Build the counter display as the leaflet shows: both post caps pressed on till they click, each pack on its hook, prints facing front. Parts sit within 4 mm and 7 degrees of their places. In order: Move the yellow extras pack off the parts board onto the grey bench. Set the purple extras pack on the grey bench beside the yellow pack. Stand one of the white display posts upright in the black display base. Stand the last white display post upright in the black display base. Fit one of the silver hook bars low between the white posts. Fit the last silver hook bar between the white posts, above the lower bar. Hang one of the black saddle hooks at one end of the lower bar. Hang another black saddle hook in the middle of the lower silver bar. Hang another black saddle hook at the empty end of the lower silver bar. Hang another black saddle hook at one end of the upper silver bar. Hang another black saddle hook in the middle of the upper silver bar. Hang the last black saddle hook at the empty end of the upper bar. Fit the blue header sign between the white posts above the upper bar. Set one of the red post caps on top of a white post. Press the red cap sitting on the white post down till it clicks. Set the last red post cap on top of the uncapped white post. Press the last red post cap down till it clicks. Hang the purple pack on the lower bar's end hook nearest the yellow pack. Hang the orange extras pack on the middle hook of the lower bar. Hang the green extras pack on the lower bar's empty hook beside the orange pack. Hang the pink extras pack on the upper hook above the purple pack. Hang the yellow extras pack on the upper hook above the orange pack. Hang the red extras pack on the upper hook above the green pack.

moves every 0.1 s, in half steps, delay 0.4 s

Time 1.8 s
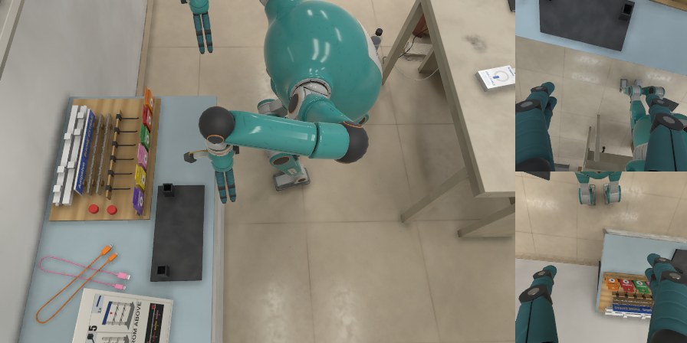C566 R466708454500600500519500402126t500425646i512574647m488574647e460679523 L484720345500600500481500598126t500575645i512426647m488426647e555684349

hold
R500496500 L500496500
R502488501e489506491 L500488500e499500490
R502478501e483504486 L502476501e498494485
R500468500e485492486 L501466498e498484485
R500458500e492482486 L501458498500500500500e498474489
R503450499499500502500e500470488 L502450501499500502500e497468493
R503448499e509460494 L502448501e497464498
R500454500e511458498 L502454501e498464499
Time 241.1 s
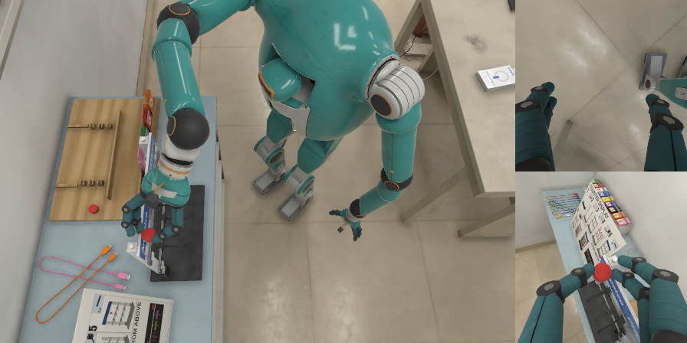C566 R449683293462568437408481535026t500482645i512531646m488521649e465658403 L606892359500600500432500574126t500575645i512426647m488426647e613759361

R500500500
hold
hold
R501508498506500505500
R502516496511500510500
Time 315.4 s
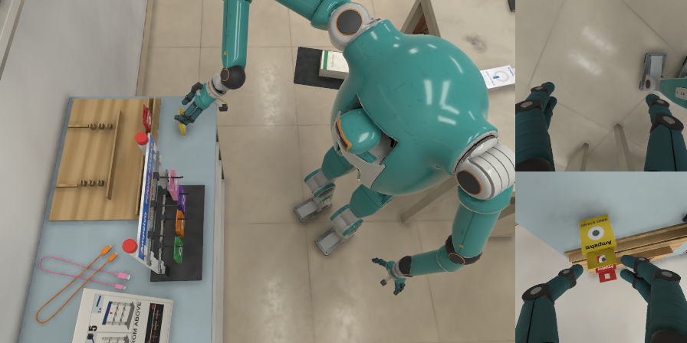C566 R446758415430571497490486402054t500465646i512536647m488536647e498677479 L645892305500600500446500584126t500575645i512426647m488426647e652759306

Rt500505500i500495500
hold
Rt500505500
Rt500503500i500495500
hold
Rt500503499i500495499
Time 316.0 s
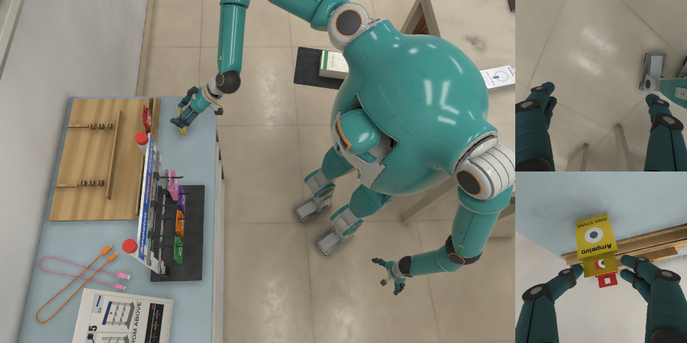C566 R444761415430571497489486402051t500467646i512534647m488536647e497678478 L645892305500600500446500584126t500575645i512426647m488426647e652759306

Rt500505499i500495499
Rt500506499
Rt500506499i500495499
hold
Ri500495499
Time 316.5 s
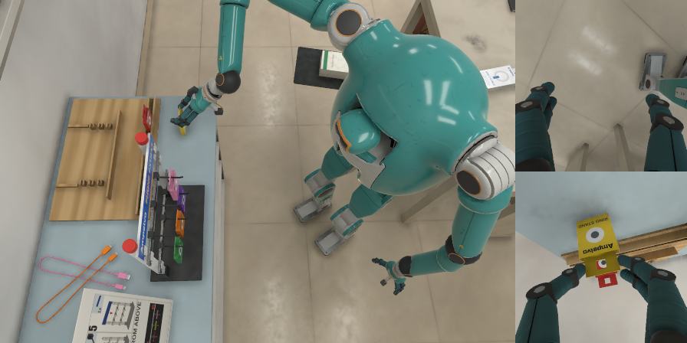C566 R444760415430571497489486402046t500470646i512531647m488536647e497678478 L645892305500600500446500584126t500575645i512426647m488426647e652759306

hold
Rt500495501i500504501
Rt500494501i500505501
hold
Rt500496500i500502500
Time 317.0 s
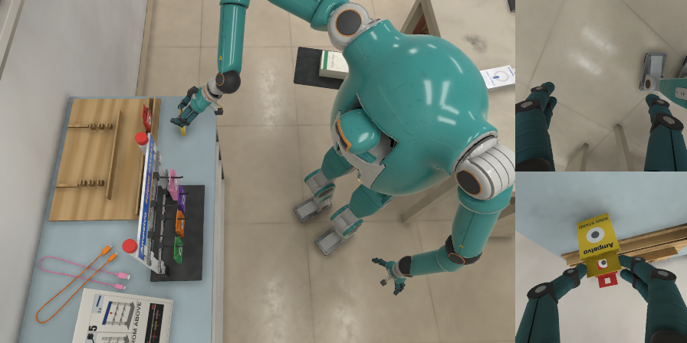C566 R444760415430571497489486402040t500474645i512528647m488536647e497678478 L645892305500600500446500584126t500575645i512426647m488426647e652759306

Rt500496500i500502500
Rt500496500
Rt500497500i500502500
Ri500502499
Ri500502499
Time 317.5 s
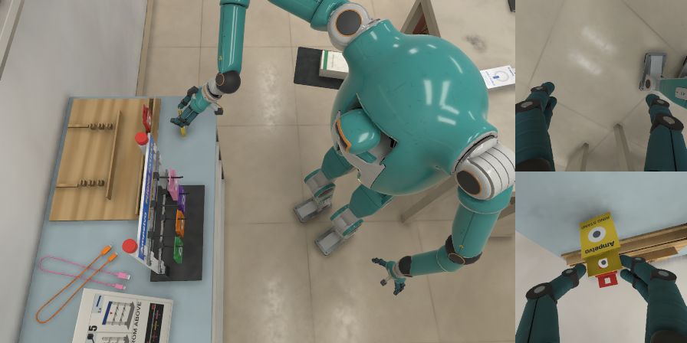C566 R444760415430571497489486402048t500468646i512532647m488536647e497678478 L645892305500600500446500584126t500575645i512426647m488426647e652759306

Ri500502500
Ri500502500
hold
hold
R501500498500490500500
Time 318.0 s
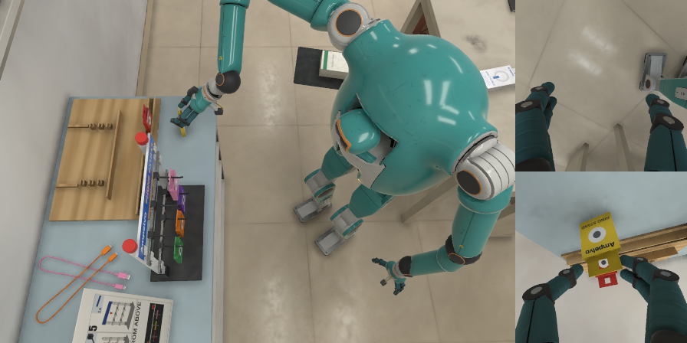C566 R444760415430571497489486402053t500465646i512534647m488536647e497678478 L645892305500600500446500584126t500575645i512426647m488426647e652759306

R501500498500482500500
R502500499500478500500
R501500496500480500500
R501500498500488500500
hold
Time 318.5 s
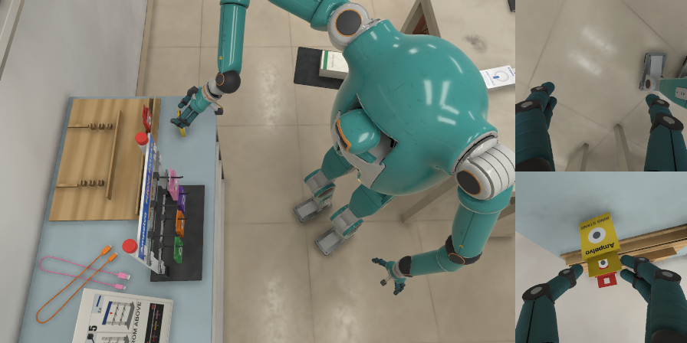C566 R444760414430571494494486401054t500465646i512536647m488536647e498678480 L645892305500600500446500584126t500575645i512426647m488426647e652759306

hold
Rt500505500i500496500
hold
Rt500505500i500496500
Rt500503500i500496500
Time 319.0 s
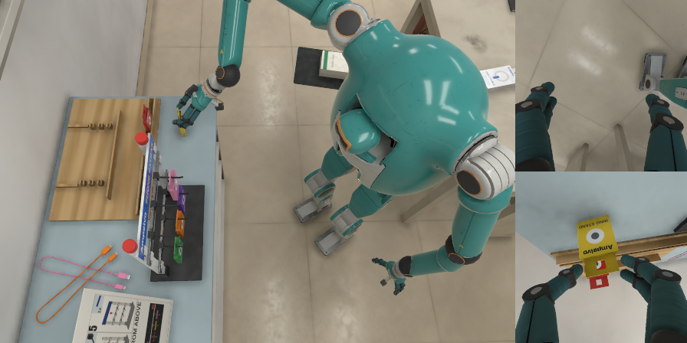C566 R444760414431571486505486401054t500465646i512536647m488536647e500676482 L645892305500600500446500584126t500575645i512426647m488426647e652759306

Ri500496500
Ri500496500
Rt500502500i500496500
Rt500504499i500495499
hold
Ri500495499
Rt500504499
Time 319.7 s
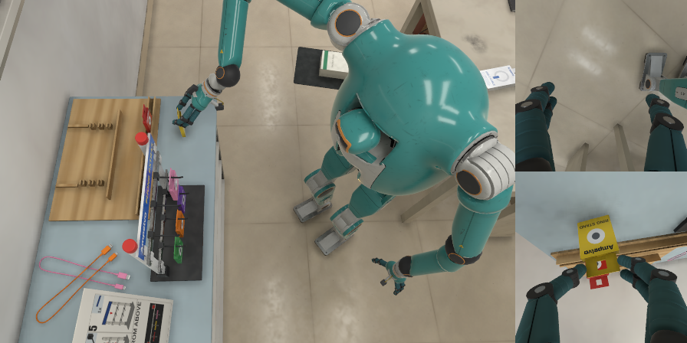C566 R444760414431571486505486401046t500470646i512530647m488536647e500676482 L645892305500600500446500584126t500575645i512426647m488426647e652759306

hold
Rt500495500i500504500
hold
Rt500494501i500504501
Rt500496500i500504500
Ri500503500
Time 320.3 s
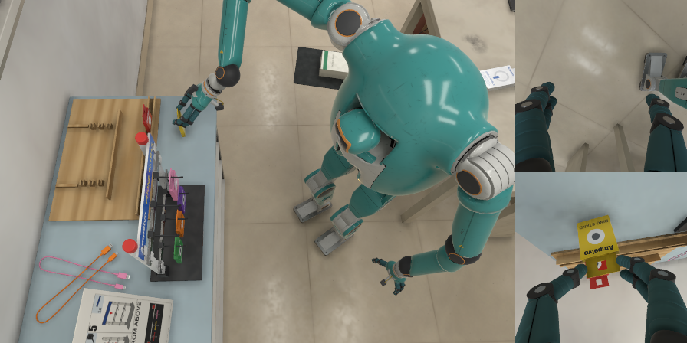C566 R444760414431571486505486401043t500472645i512528647m488536647e500676482 L645892305500600500446500584126t500575645i512426647m488426647e652759306

hold
Ri500502500
hold
hold
hold
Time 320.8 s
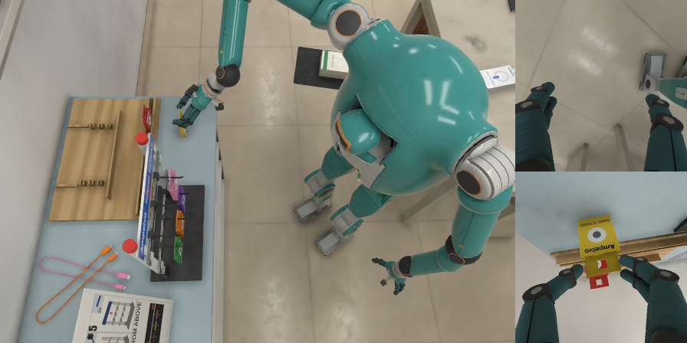C566 R444760414431571486505486401053t500465645i512535647m488536647e500676482 L645892305500600500446500584126t500575645i512426647m488426647e652759306

R499500496500508500500
R498500493500516500500
R498500493
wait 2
Rt500504500i500496500
hold
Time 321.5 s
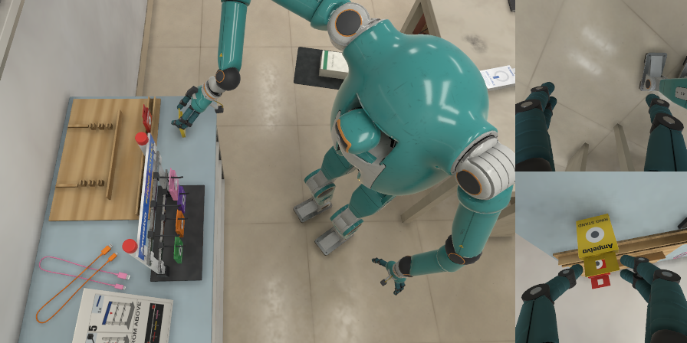C566 R444760413430571491498486401054t500465645i512535647m488536647e498678479 L645892305500600500446500584126t500575645i512426647m488426647e652759306

Rt500504500i500496500
Rt500504500i500496500
Ri500496500
Rt500503500i500496500
Rt500504500i500495499
Rt500505499
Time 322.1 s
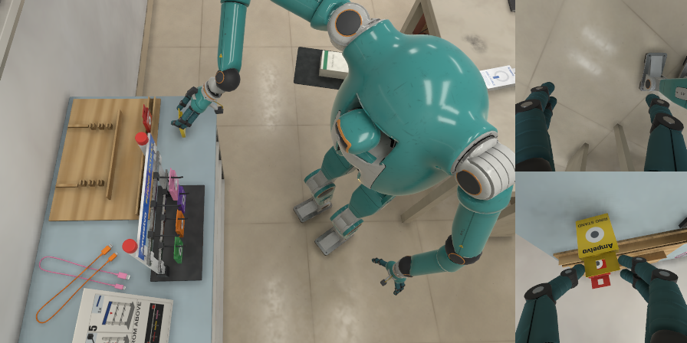C566 R444760413430571491498486401047t500469646i512531647m488536647e498678479 L645892305500600500446500584126t500575645i512426647m488426647e652759306

Rt500505499
Rt500506499i500495499
Rt500506499i500495499
hold
R500496500
R502478501
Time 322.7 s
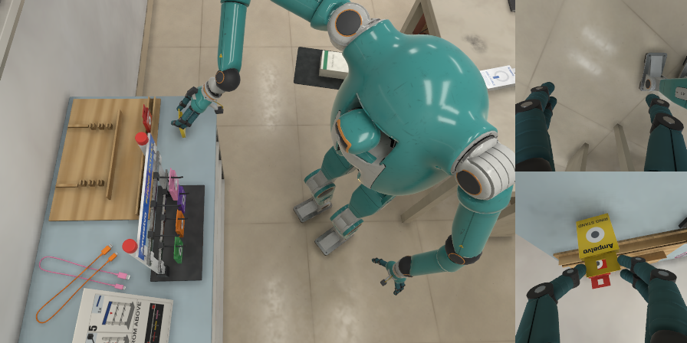C566 R444760413430571491498486401045t500471646i512531647m488536647e498678479 L645892305500600500446500584126t500575645i512426647m488426647e652759306

R505456497
R515440484500502500500
R527438466
R535448439e479488467
R537462417500502500500
R541468406
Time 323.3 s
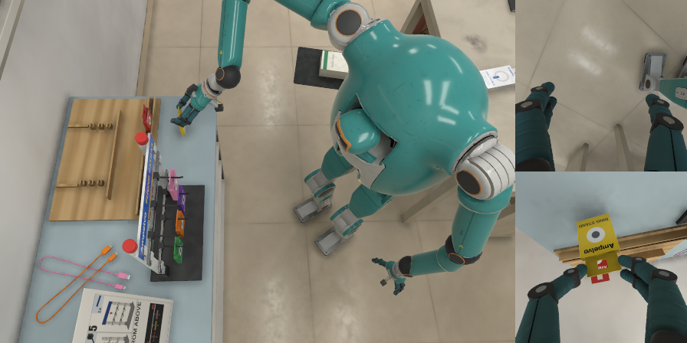C566 R445754412430571491498486401045t500472646i512532647m488536647e499674481 L645892305500600500446500584126t500575645i512426647m488426647e652759306

R541470406500502500500
R540470408500502500500
R541470406500502500500e465504402
R541470406500502500500e471500395
R541470406e479500396
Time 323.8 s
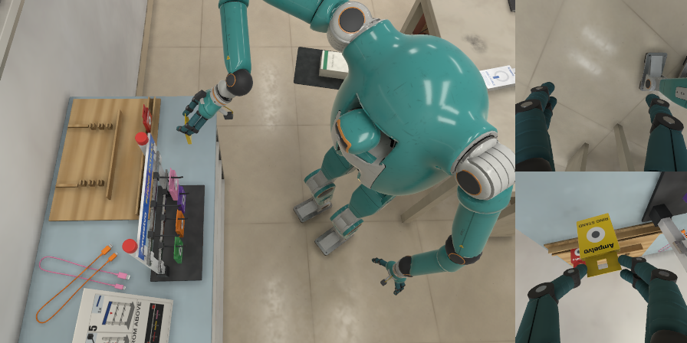C566 R455742393430571492497486401045t500472646i512532647m488536647e490675465 L645892305500600500446500584126t500575645i512426647m488426647e652759306

R541470406500502500500
R536468406
R529468404
R519466401500502500500
R507468400
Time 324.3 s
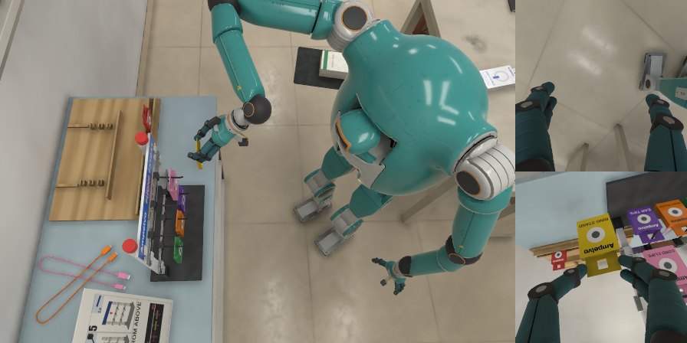C566 R466733367430571493495486401045t500472646i512532647m488536647e484676437 L645892305500600500446500584126t500575645i512426647m488426647e652759306

R496468401e520484412
R487468404e524482419
R478470412498502499500
R465480442
R458490473
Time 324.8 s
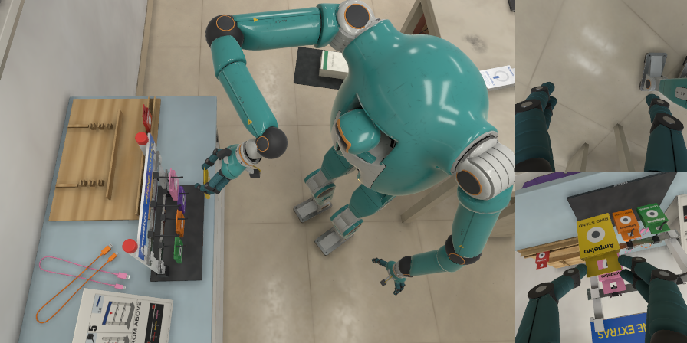C566 R472724340430571495493486401045t500472646i512532647m488536647e487674410 L645892305500600500447500584126t500575645i512426647m488426647e652759306

R471498493
R490500499
hold
R500500500
hold
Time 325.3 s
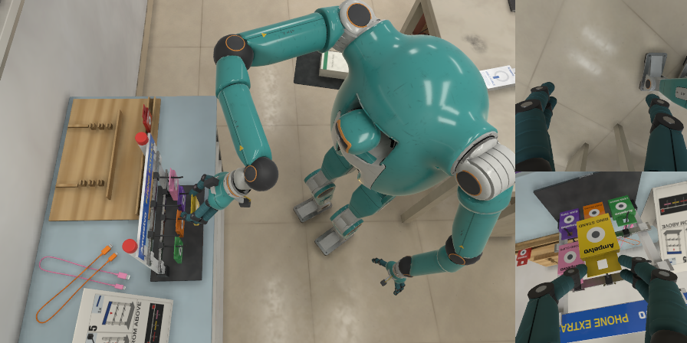C566 R464719324430571496492486401045t500472646i512532647m488536647e490672400 L645892305500600500446500584126t500575645i512426647m488426647e652759306

hold
hold
R487500500
R475500501
R472500502
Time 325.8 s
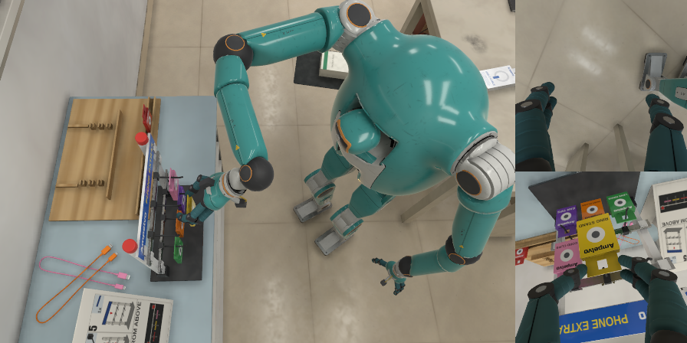C566 R463719324430571495492486401045t500472646i512532647m488536647e490672400 L645892305500600500446500584126t500575645i512426647m488426647e652759306

R477500501
R477500499
R475500499
R473502500
R473502500
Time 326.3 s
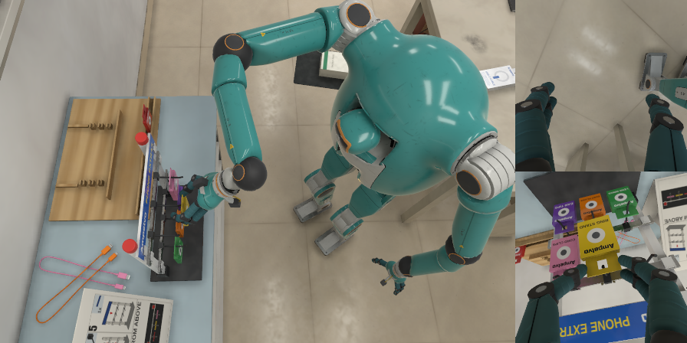C566 R459719324430571495492486401045t500472646i512532647m488536647e490673401 L645892305500600500446500584126t500575645i512426647m488426647e652759306

R484502499
R496504499
hold
hold
hold
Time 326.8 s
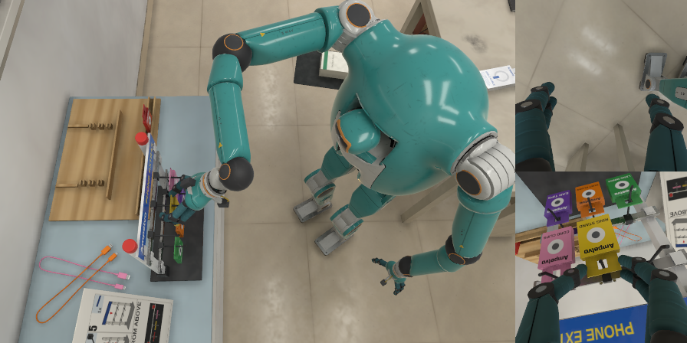C566 R452719324430571495492486401045t500472646i512532647m488536647e490674401 L645892305500600500446500584126t500575645i512426647m488426647e652759306

hold
hold
Rt500495500i500504500
hold
Ri500505501
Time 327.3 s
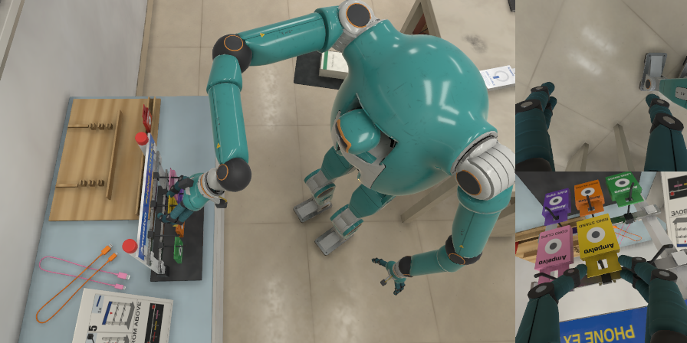C566 R452720324429571495492486401045t500472646i512532647m488536647e490674401 L645892305500600500446500584126t500575645i512426647m488426647e652759306

Rt500495500i500503500
Rt500496500i500501500
hold
Rt500499500
Ri500500499
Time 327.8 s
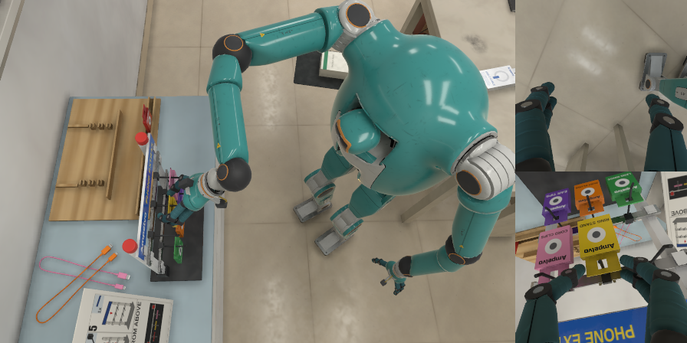C566 R452720324429571495492486401051t500468646i512536648m488536647e490674401 L645892305500600500446500584126t500575645i512426647m488426647e652759306

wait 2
R518480501
R538462507
R540458533e494468525
R530468561e487470552
R515476588
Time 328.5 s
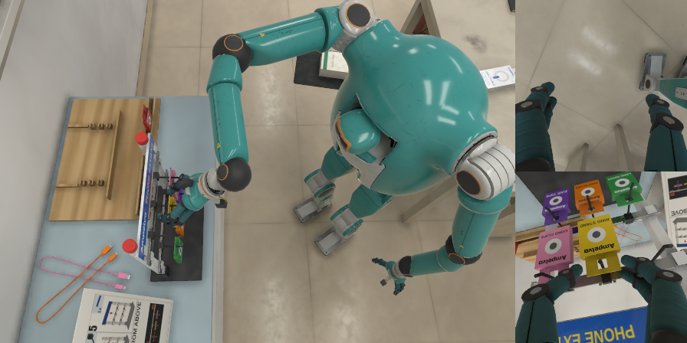C566 R453718324430571495492486401054t500464646i512536646m488536647e490673401 L645892305500600500446500584126t500575645i512426647m488426647e653759306

R507486602
R503490609
R500492611
R495498609
R486506609e507492609
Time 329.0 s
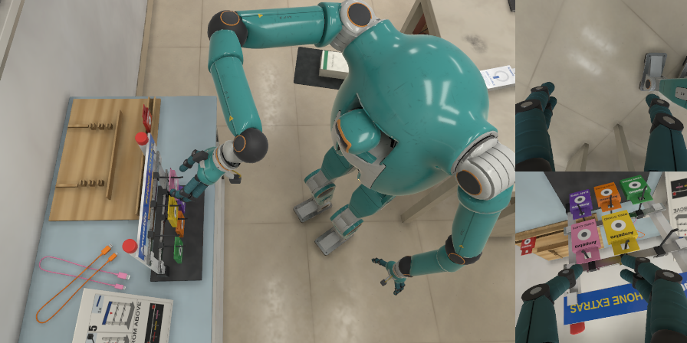C566 R460710341429570495493485401055t500464646i512536646m488536647e486667418 L645892305500600500447500584126t500575645i512426647m488426647e652759306

R474520601e515496603
R461534595
R448542585
R442554577
R439556572
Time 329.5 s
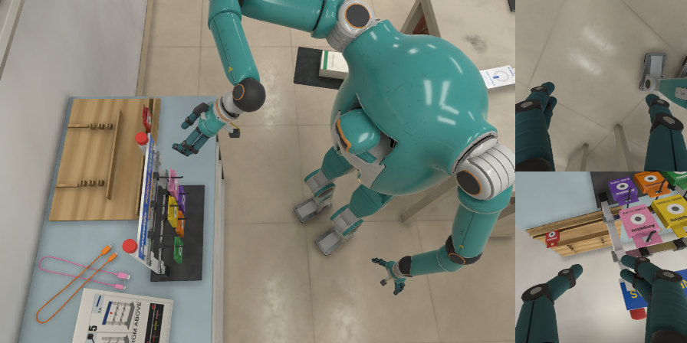C566 R457711371430571495492485401055t500464646i512536646m488536647e486665448 L645892305500600500446500584126t500575645i512426647m488426647e653759306

R439556572
R439554572
R438556573e523506542
R439556572e519504535
R439556572
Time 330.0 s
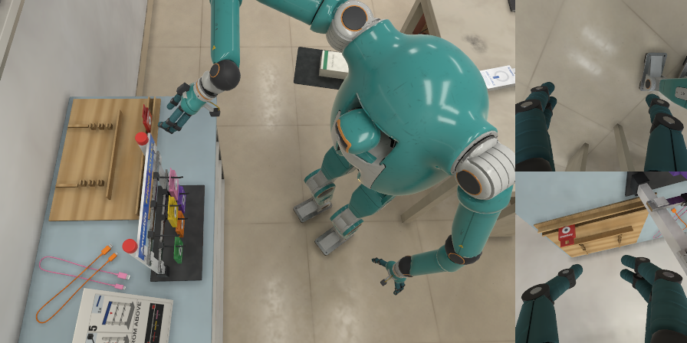C566 R442725392430571495492486401055t500464646i512536646m488536647e492670468 L645892305500600500446500584126t500575645i512426647m488426647e652759306

R444564563
R451564552499500502500
R467568532
R485560510
R494538500
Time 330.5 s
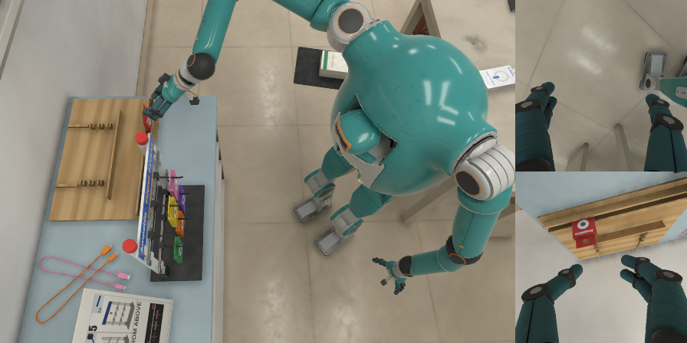C566 R425741411430571495492486401055t500464646i512536646m488536647e497673477 L645892305500600500446500584126t500575645i512426647m488426647e653759305

hold
hold
hold
hold
R490512499
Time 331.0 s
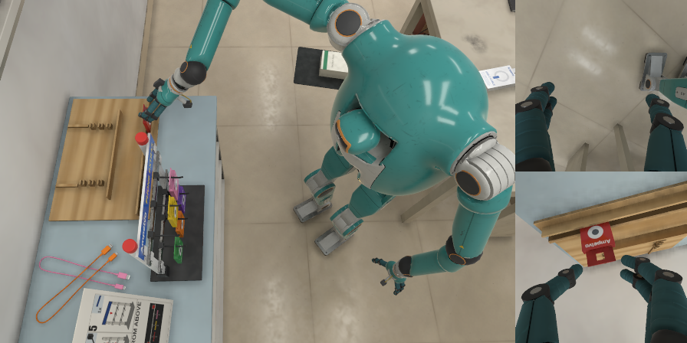C566 R420753415429571495492485401055t500464646i512536646m488536647e496679476 L645892305500600500446500584126t500575645i512426647m488426647e653759305

R482522499
R480526498
R482520499
R488510498
hold
hold
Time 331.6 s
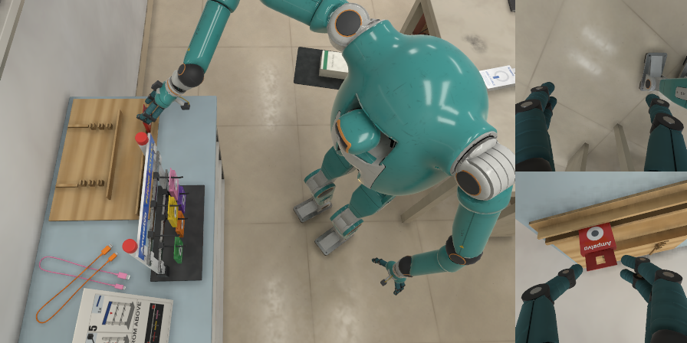C566 R417757415430571495492485401055t500464646i512536646m488536647e494681474 L645892305500600500446500584126t500575645i512426647m488426647e653759306

hold
Rt500505500i500497500
hold
Rt500505500i500497500
Rt500504500i500497500
Ri500497500
Ri500497500
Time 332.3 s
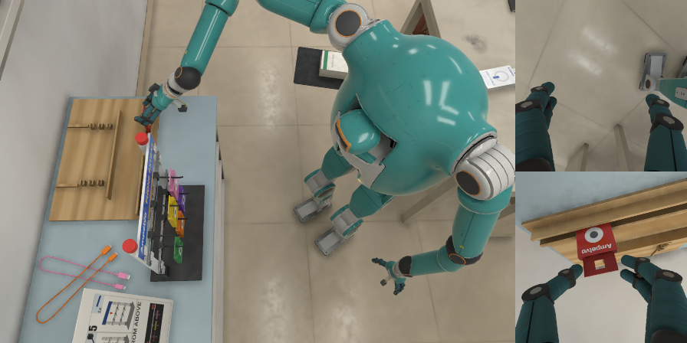C566 R416758414429571495492485401052t500466646i512535646m488536647e494682473 L645892305500600500446500584126t500575645i512426647m488426647e653759306

Ri500497500
Rt500502500
Rt500503499
hold
hold
R500480500i500497500
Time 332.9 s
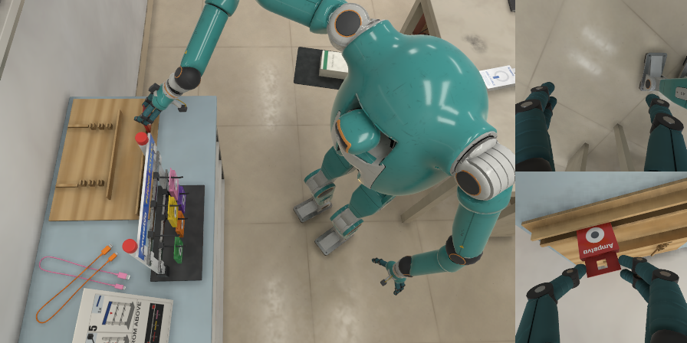C566 R416758414429571495492485401046t500470646i512532647m488536647e494682473 L645892305500600500446500584126t500575645i512426647m488426647e653759306

R502458501
R506446500
R517446499
R538444492
R556446481e513466512
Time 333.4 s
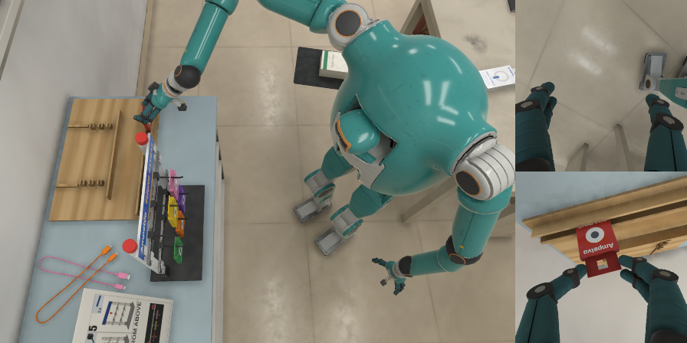C566 R416754414429571495492485401046t500471645i512533647m488536647e494680474 L645892305500600500446500584126t500575645i512426647m488426647e653759306

R563448458
R561454437
R560458424
R559458422
R558458425
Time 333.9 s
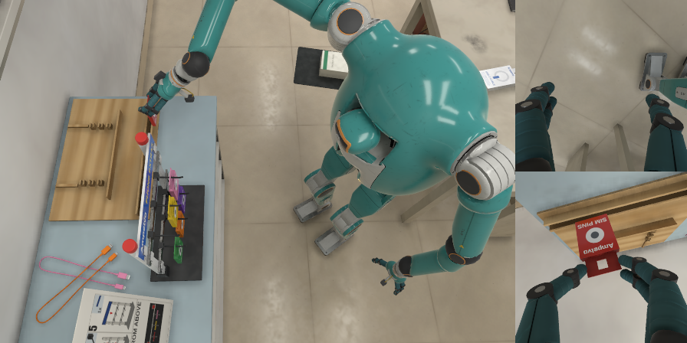C566 R427739410429570495492485401046t500471645i512532647m488536647e497672477 L645892305500600500446500584126t500575645i512426647m488426647e652759306

R560456424e473490442
R560456424
R558458423
R558458423
R558458423
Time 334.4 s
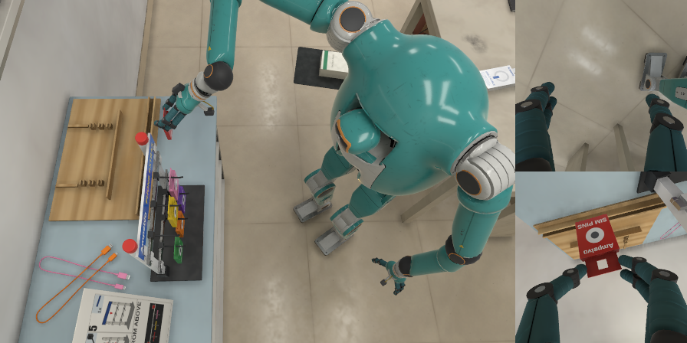C566 R443727390429571495492485401046t500471645i512532647m488536647e491671466 L645892305500600500446500584126t500575645i512426647m488426647e652759306

R556460423e484484412
R552466417e489484405
R542476408e493492398
R531488403e498500393
R521500400e506506395
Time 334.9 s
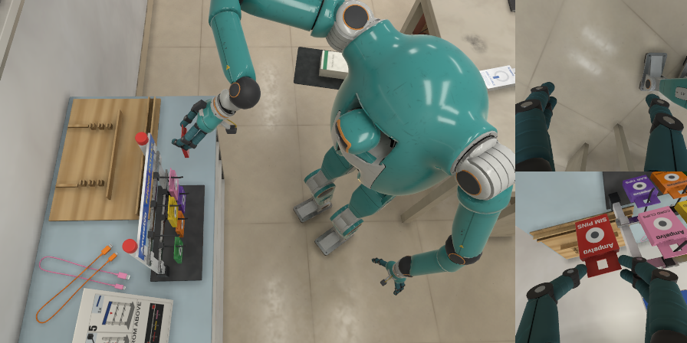C566 R460715369429571495492486401046t500471645i512532647m488536647e485668445 L645892305500600500446500584126t500575645i512426647m488426647e653759306

R514508398e514510398
R508514396e519512401
R506518397
R506516395
R506514397
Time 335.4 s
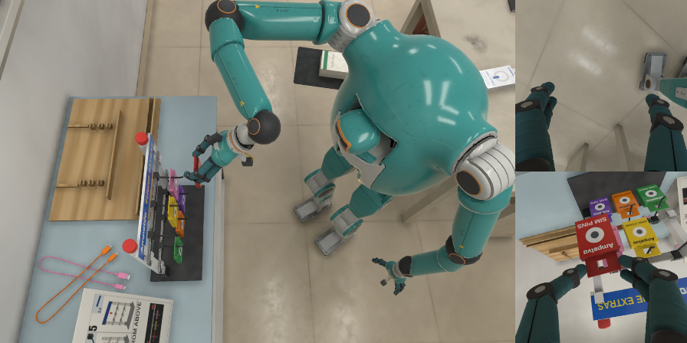C566 R468713342429571496492486401046t500471645i512532647m488536647e486668416 L645892305500600500447500584126t500575645i512426647m488426647e652759306

R502514401
R496514407
R479510437
R464504468
R471500491
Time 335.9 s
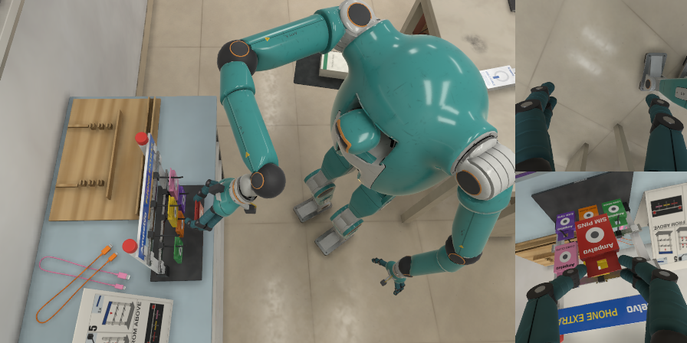C566 R469717314429571496491486401046t500471645i512532647m488536647e496673390 L645892305500600500446500584126t500575645i512426647m488426647e652759306

R490500499
hold
hold
hold
R487500500500496500500
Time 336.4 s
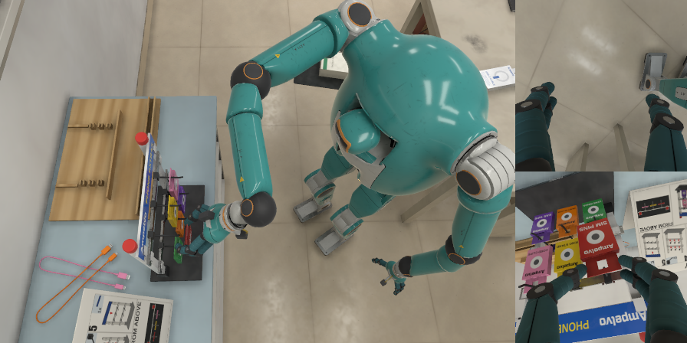C566 R464719305429571496492486401046t500471645i512532647m488536647e501674382 L645892305500600500446500584126t500575645i512426647m488426647e652759306

R475498501
R473498500500498500500
R475500499
R477502499
R475502501
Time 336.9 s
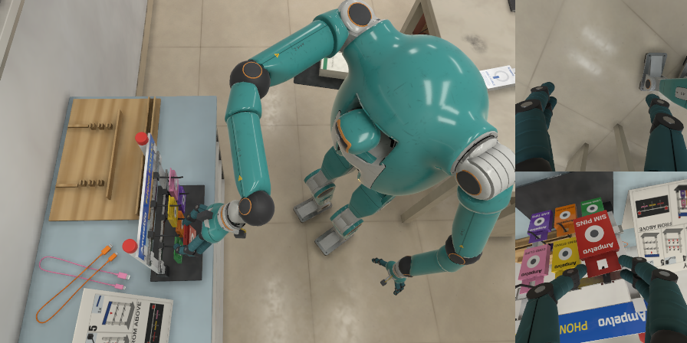C566 R462718305429570494494486401046t500471645i512532647m488536647e500675383 L645892305500600500446500584126t500575645i512426647m488426647e652759306

R473502500
R475502499
R486504498
R496504499
Re499494502
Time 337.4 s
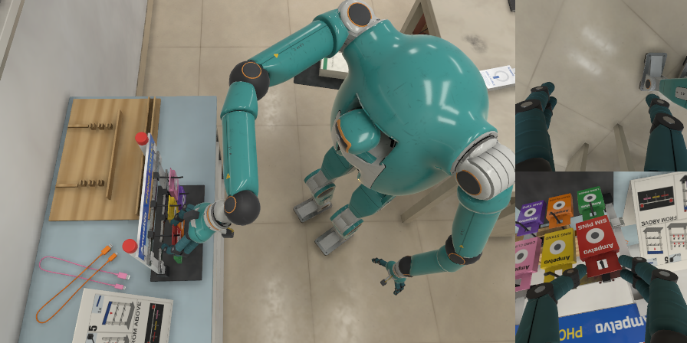C566 R455719305429570494494486401046t500471645i512533647m488536647e500675383 L645892305500600500446500584126t500575645i512426647m488426647e652759306

hold
hold
hold
hold
Rt500495500i500504500
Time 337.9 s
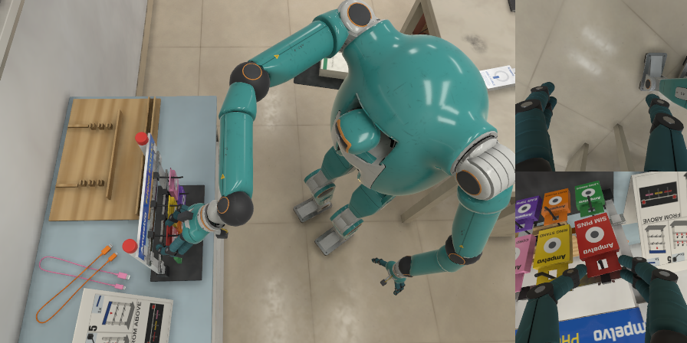C566 R453719304429570494494486401046t500471645i512532647m488536647e500675383 L645892305500600500446500584126t500575645i512426647m488426647e653759306

hold
Rt500495501
Rt500496500i500503500
Ri500501500
hold
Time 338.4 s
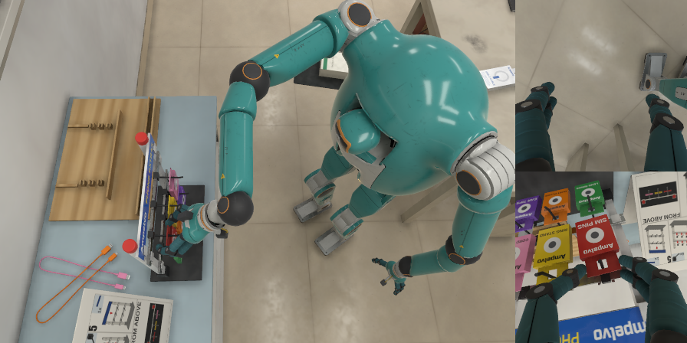C566 R453719304429570494494486401050t500468645i512534647m488536647e500675383 L645892305500600500446500584126t500575645i512426647m488426647e653759306

hold
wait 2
R516484501
R532468505
R537456522
R534458541
